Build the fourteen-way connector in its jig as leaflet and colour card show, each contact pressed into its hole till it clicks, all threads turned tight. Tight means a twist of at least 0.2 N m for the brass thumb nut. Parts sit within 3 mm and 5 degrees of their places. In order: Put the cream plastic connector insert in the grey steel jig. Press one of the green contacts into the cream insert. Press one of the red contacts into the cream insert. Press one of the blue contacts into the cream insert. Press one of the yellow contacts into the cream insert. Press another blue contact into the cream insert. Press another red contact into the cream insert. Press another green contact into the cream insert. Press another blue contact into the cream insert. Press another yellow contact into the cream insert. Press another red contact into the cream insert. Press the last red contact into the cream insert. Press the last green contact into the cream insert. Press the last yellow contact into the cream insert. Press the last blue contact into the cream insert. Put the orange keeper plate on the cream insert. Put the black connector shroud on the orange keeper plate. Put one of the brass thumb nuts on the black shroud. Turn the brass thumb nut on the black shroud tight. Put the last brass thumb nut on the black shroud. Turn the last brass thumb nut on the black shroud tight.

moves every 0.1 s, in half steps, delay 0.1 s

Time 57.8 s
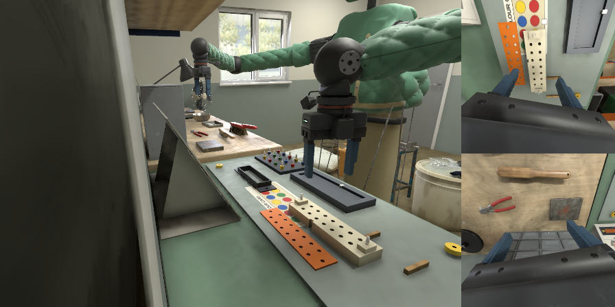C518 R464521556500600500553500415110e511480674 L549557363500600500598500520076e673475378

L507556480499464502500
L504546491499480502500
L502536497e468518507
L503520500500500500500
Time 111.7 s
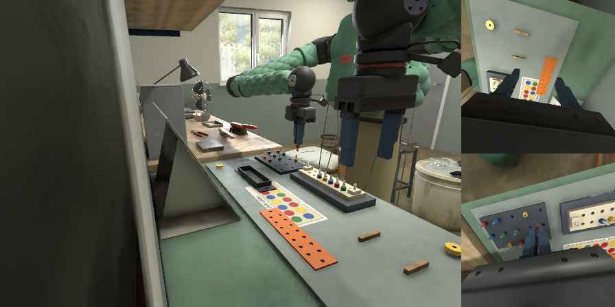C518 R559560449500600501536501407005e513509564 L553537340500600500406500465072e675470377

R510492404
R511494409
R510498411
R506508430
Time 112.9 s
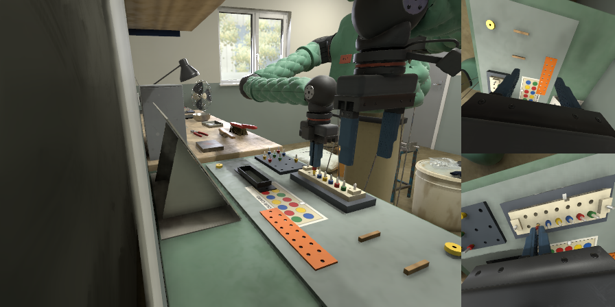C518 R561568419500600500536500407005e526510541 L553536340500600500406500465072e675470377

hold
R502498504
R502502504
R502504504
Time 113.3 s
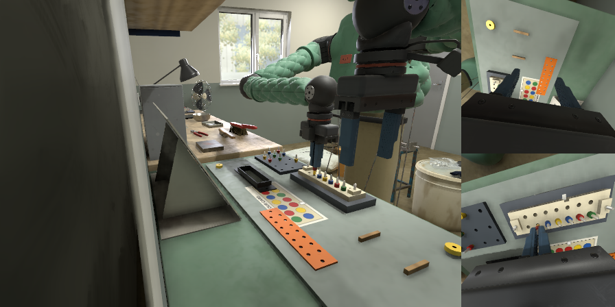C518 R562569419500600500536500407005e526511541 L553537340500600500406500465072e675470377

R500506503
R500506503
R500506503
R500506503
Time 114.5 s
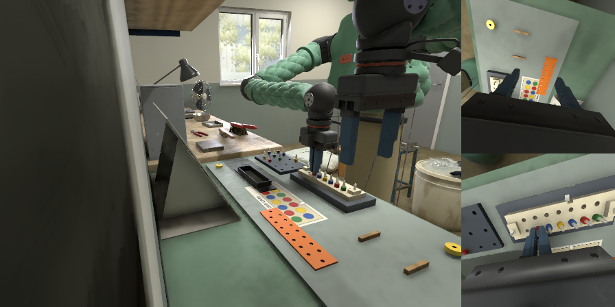C518 R561573419500600500536500407005e527513541 L553536340500600500406500465072e675470377

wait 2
R502504504
R502496504500500500510
R502494504500500500508
hold
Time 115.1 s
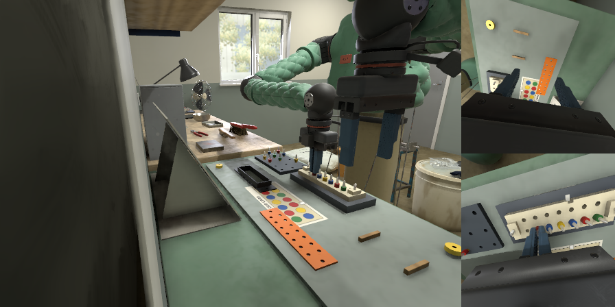C518 R561573419500600500535500407010e527512541 L553537340500600500406500465072e675470377

hold
R502492504
R500476503
R500460507500500500505
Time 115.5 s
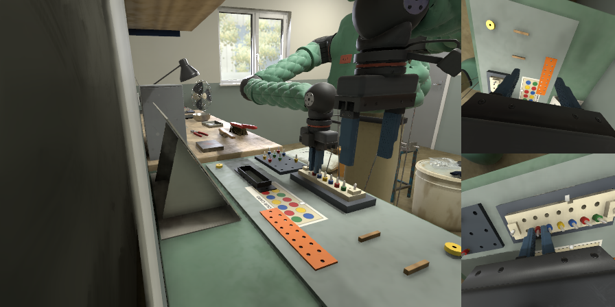C518 R562573419500600500536500407013e526512541 L553536340500600500406500465072e675470377

R489458536
R478466568e468502551
R471480592
R468492605
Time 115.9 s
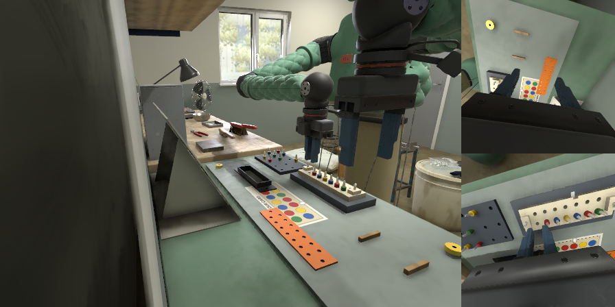C518 R559565428500600500536500407018e518510552 L553537340500600500406500465072e675470377

R467498607
R470500607
R470500604
R470500604e473508592
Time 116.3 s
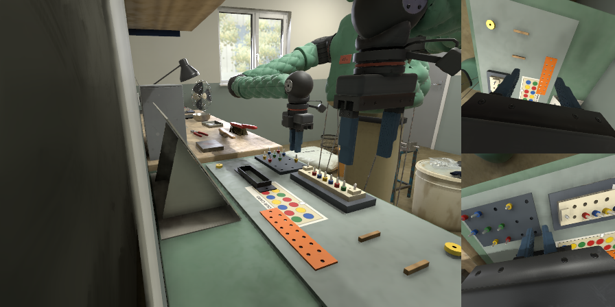C518 R552564451500600500536500407018e509510574 L553536340500600500406500465072e675470377

R473508589e483514579
R478518571
R488532543
R495542521
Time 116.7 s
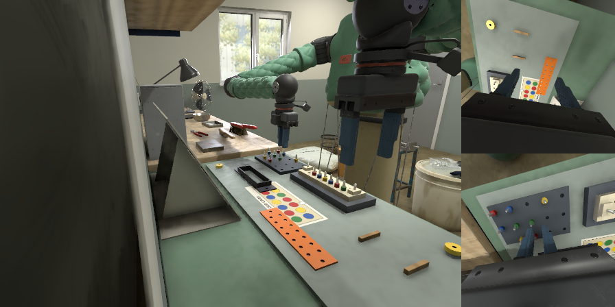C518 R546568469500600500536500407018e506512589 L553536340500600500406500465072e675470377

R500544507
R500538503
R500520503
hold
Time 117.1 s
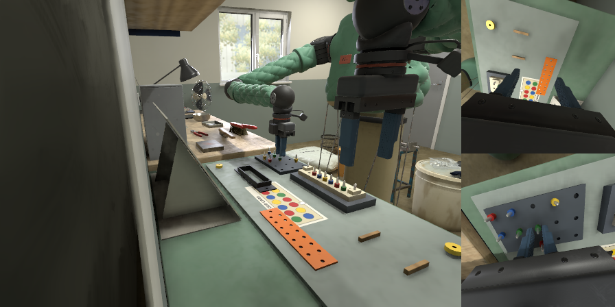C518 R546577470500600500536500407018e507516590 L553537340500600500406500465072e675470377

hold
hold
R500498503500502500482
hold
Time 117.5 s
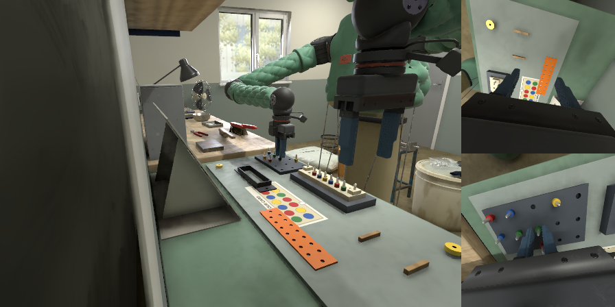C518 R546577470500600500535500406018e507516590 L553536340500600500406500465072e675470377

hold
hold
R500494503
R500480503
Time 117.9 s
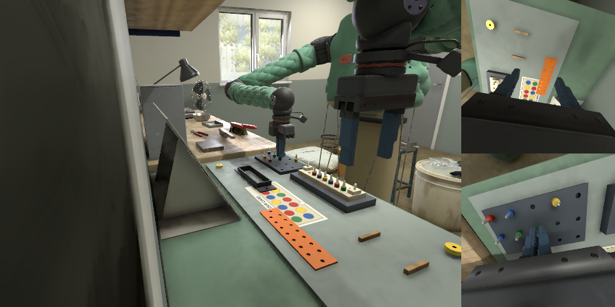C518 R546577470500600500535500406005e507516590 L553537340500600500406500465072e675470377

R502464501
R503442500
R506428492
R514436461
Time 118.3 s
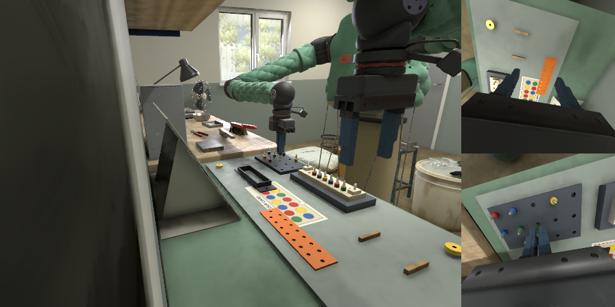C518 R546570470500600500535500406005e506513590 L553536340500600500406500465072e675470377

R523458428
R530476408
R530488403
R533492403
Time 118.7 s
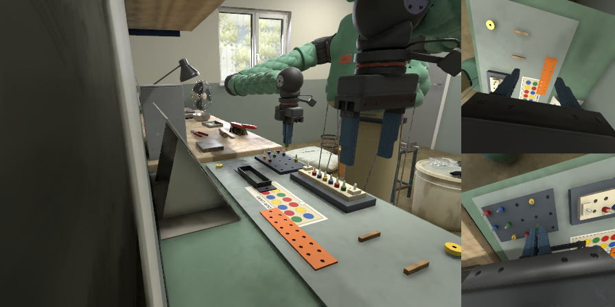C518 R551560453500600501535501406005e510508569 L553537340500600500406500465072e675470377

R531494406e544506401
R530494411e547506403
R528498417e549506412
R520512438e541508433
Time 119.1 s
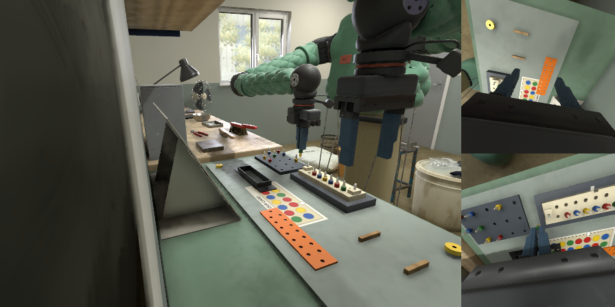C518 R557560432500600501535501406005e519508550 L553537340500600500406500465072e675470377

R512528462
R504536484
R501532498
R499520504
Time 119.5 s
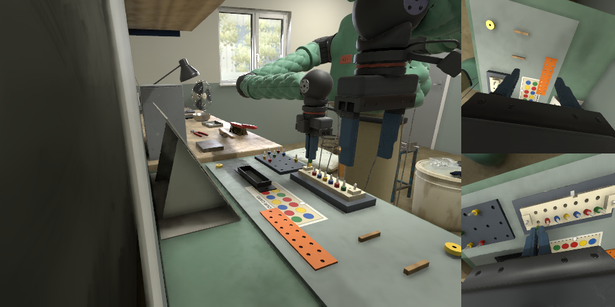C518 R559566424500600501535501406005e523510545 L553537340500600500406500465072e675470377

hold
hold
hold
hold
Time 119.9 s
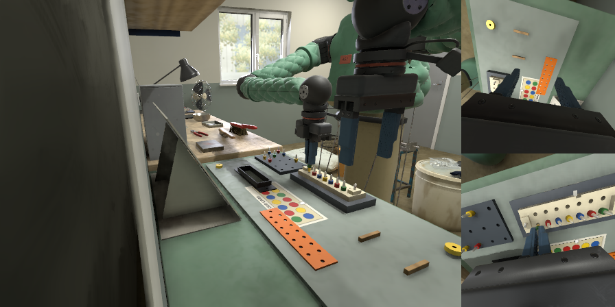C518 R559568424500600500535500406005e523511545 L553536340500600500406500465072e675470377

R502498504
R502500504
R502502504
R502504504
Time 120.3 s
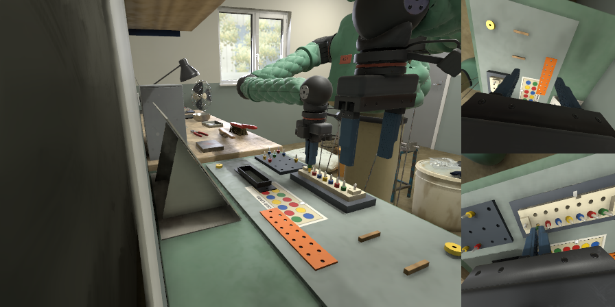C518 R559569424500600500535500406005e523511546 L553537340500600500406500465072e675470377

R502506504
R500508503
R502508501
R502506501
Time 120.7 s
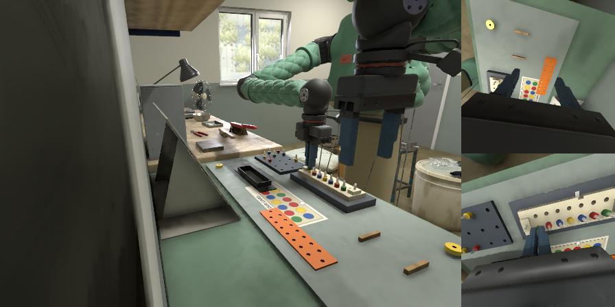C518 R560571424500600500535500406005e523512546 L553536340500600500406500465072e675470377

R500506503
R500506503
R502506504
R502508504
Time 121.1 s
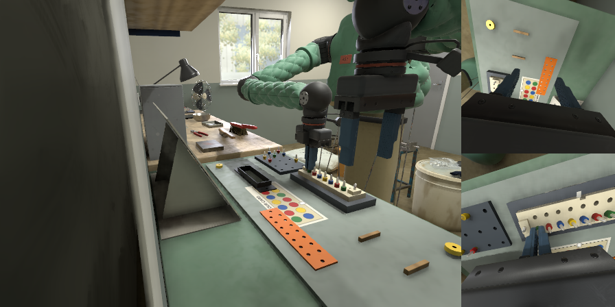C518 R560573424500600500535500406005e523513546 L553536340500600500406500465072e675470377

R502512504
R500514503
R500514503
hold
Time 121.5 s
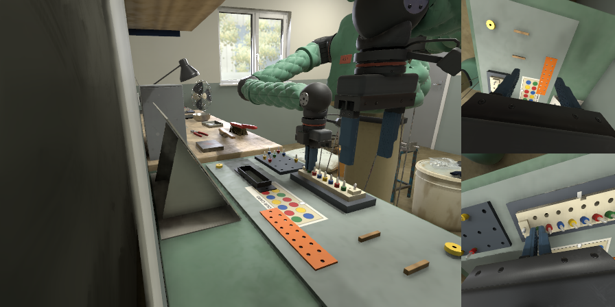C518 R560573424500600500535500406005e524513546 L553536340500600500406500465072e675470377

hold
R500502503
R500496503500500500510
R500494503500500500508
